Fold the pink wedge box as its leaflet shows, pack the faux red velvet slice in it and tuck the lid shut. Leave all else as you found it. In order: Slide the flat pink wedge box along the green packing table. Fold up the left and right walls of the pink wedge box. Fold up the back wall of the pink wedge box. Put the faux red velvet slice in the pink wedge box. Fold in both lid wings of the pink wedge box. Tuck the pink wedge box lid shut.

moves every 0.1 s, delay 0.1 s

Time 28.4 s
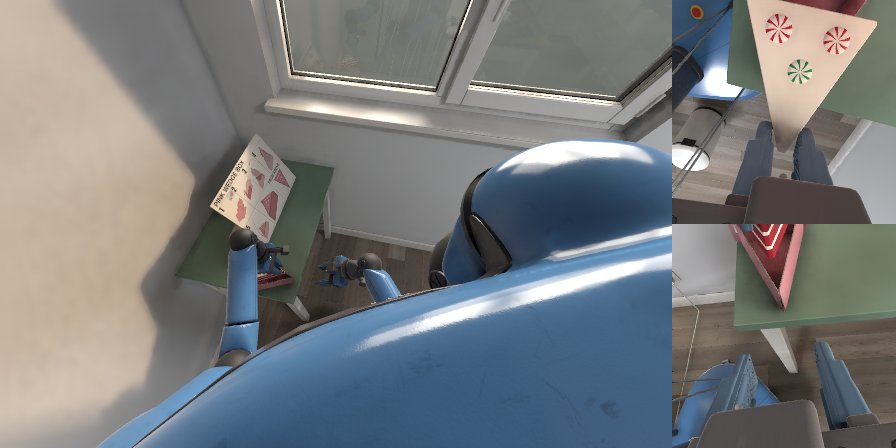C560 R482706314430571508512500599050e554647237 L445705319524597497513500599021e442652242

L490528501
R500500500500500500460 L493526501
R501500500500500500466 L496522500
L499516500
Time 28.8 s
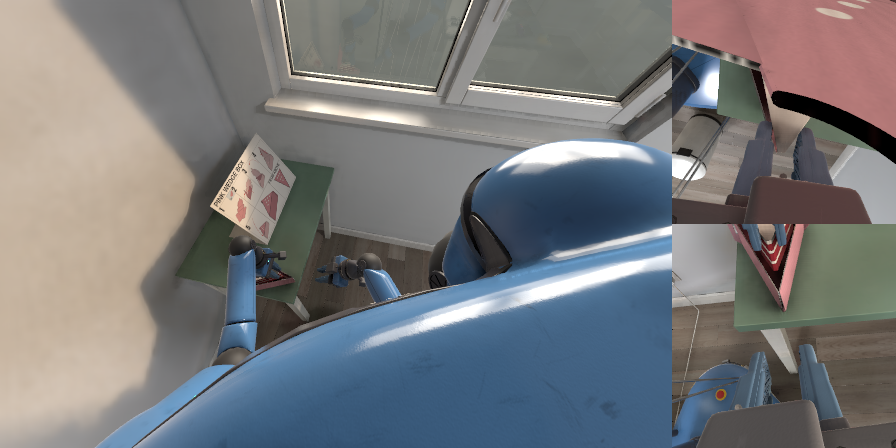C560 R482706314430571508512500599019e554647238 L441716319523597497513500599021e441652243

L500511500500500500510
L500505500500500500504
hold
hold
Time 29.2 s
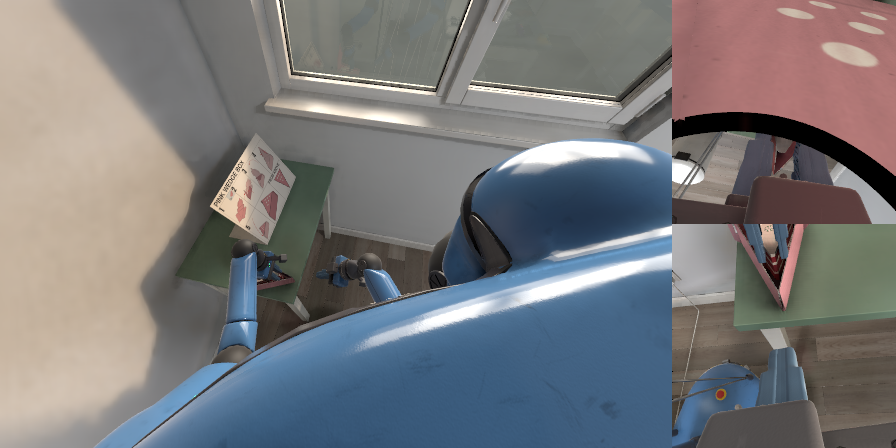C560 R482706314430571508512500599000e554647238 L440722320523597497513500599021e441652243

hold
hold
L500499499
L501492499
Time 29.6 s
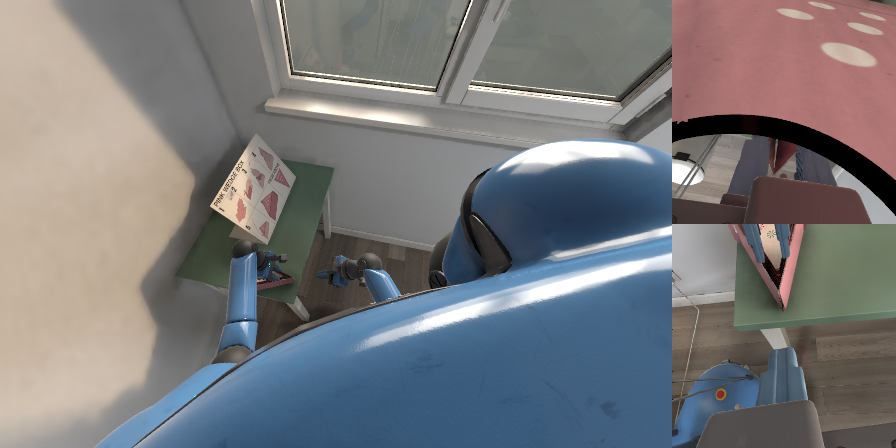C560 R482706314430571508512500599000e554647237 L440722320523597497512500599025e441652243

L502483500500500501540
L502476501500500506500
R499500500500500500517 L499469501500500512540
R492501501500500503500 L486461502501500513540
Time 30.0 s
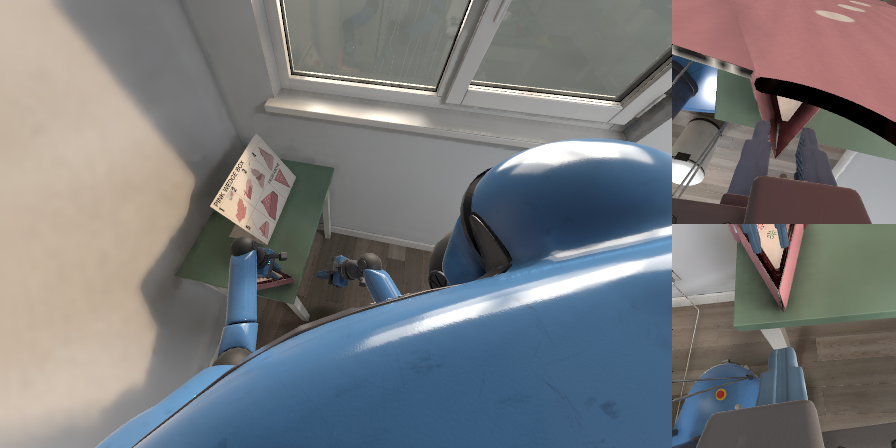C560 R483706314430571508512500599000e554647237 L441715320519598498512500599025e442652242

R484503502501500507500 L471457502502500512534
R474506503501500511500 L464463503502500511500
R466509503501500513485 L463472504501500511500
R462510504502500515500 L468481505501500509500
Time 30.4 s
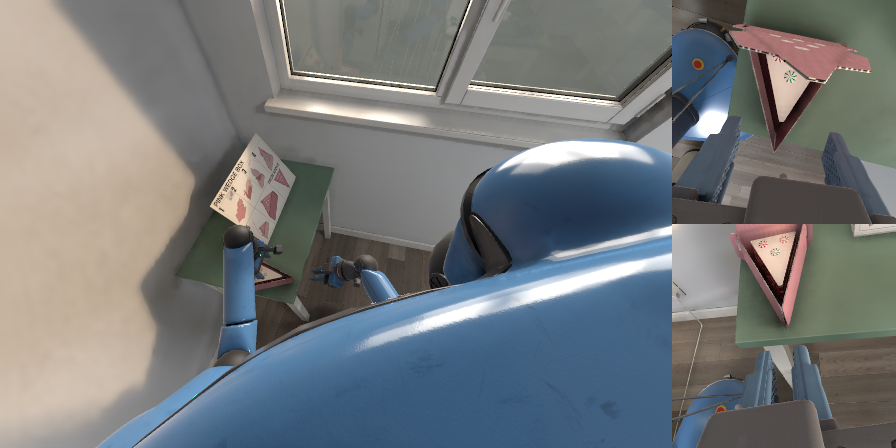C560 R475708315424564509512501599017e555649241 L430698321500600501512499599070e441652242

R461509504503500516500 L477489504501500507500
R465508504502500515500 L488494502500500504500
R471506504502500513500
R478505503502500510500
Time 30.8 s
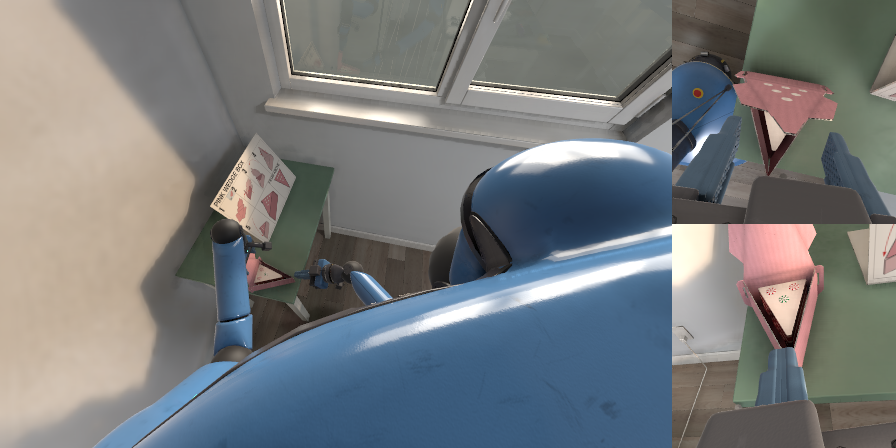C560 R459712317411545511512500599000e554652252 L420692322490599502512500599070e441651244

R483505502501500507500
R491503501
hold
R500500500 L500500500
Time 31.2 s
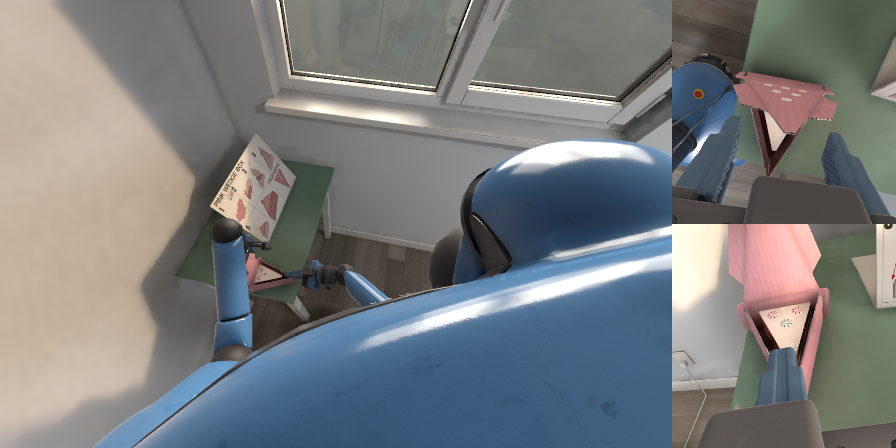C560 R451714318407535511512500599000e550654259 L420692322490599501512500599070e440651244

hold
L498500500
R500504500 L487499502500500498500
R499509500 L476499503499500495500
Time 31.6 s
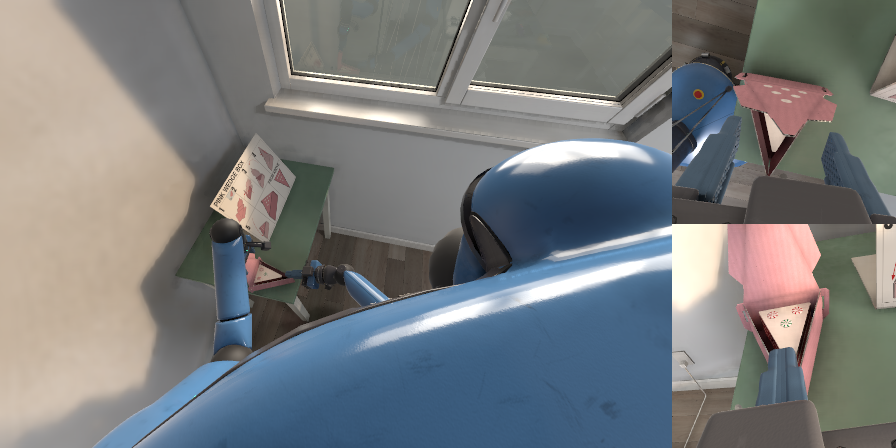C560 R451714318407535511512500599000e550654259 L420692322490599502512500599070e440651245

R498511500 L476503503499500493500
R499510500 L482507502499500493500
R500508500 L492511501
R501505500 L500512500
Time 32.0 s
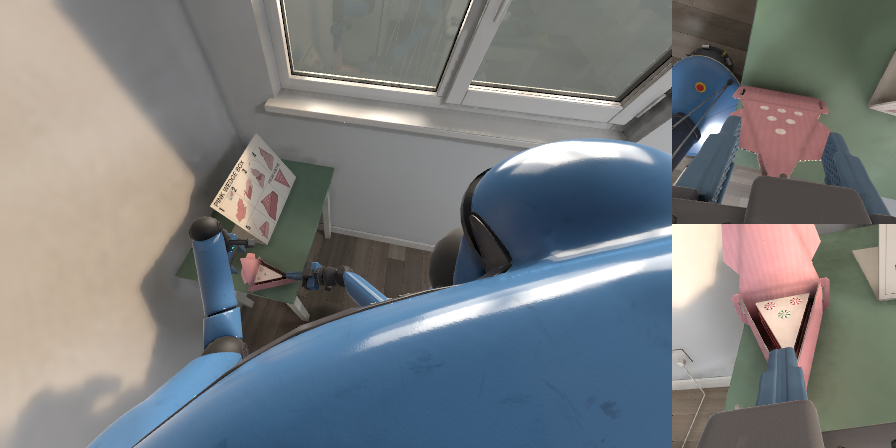C560 R451719318407535511512500599000e549654260 L410694323500600500512500599070e436650248

R501503500 L506508499
L509503498
L512501498500500497500
L516502499499500493500
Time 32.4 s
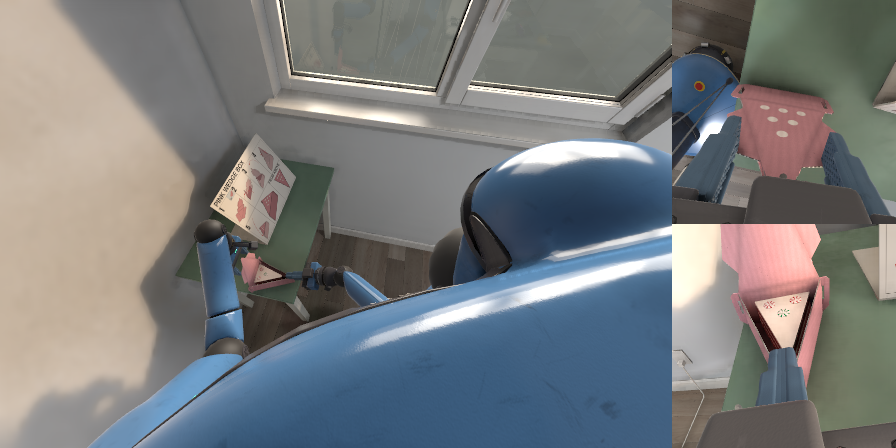C560 R450720319407534511512500599000e548654262 L413697323500600500512500599070e436650248

L521505498499500489500
L525508497498500486500
L527511496498500484500
L527513497498500483500
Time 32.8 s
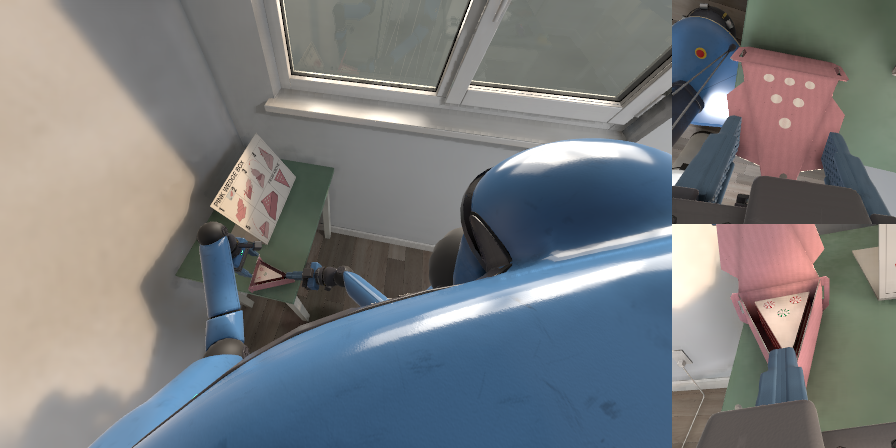C560 R451720318407534511512500599000e548654262 L423700322518598498513500599070e436650247

L525515497498500483500
L523514498498500485500
L519512498499500489500
R500501500 L514509498499500493500
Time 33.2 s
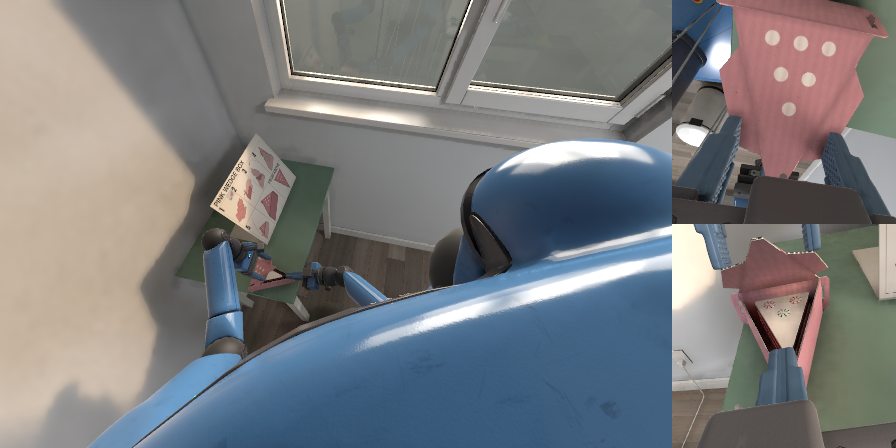C560 R451720318407534511512500599000e548654262 L434706320540591495513500599070e436650248

R493493500 L508506499
R485485501 L504503500500500499500
R476483503500500500500 L502503500
R473486504 L502504499
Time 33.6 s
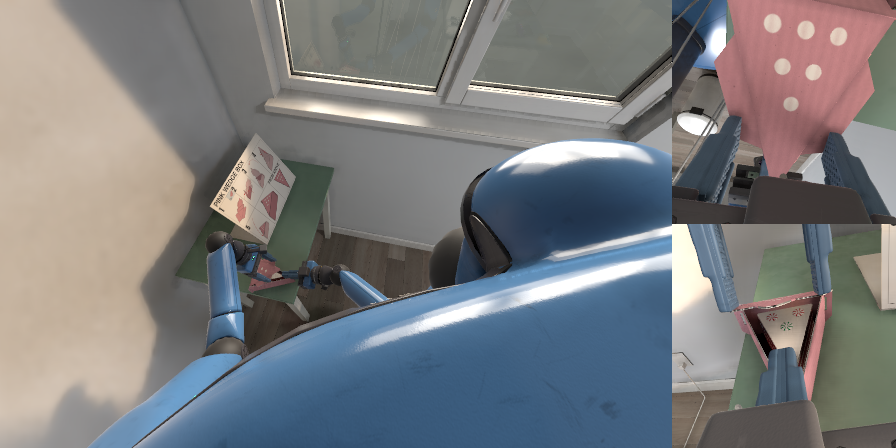C560 R446716319407535511512500599000e548654262 L437709320545589494512500599070e436650248

R482492502 L502505499
L503507499
L504507500
L504507499
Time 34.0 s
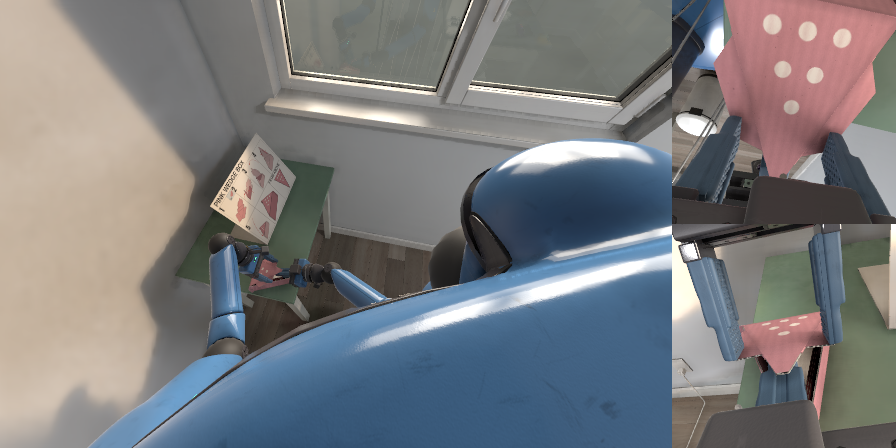C560 R440713319407535511512500599000e547655265 L438711320545589495512500599070e436650247

hold
hold
hold
L501503499500500499470
